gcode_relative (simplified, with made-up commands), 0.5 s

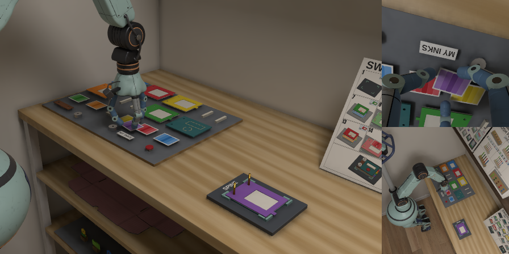R 411 20 44, 0 0 -100, 25 97 0, 53, tips 0 -24 146, 24 14 147, -44 26 147. Base. Camera -264 -878 580, 64 62 -44, 70 -71 2

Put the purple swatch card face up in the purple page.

G91 G1 X0.4 Y-0.5 Z-5.2 A0.0 B0.0 C0.0 S53.1
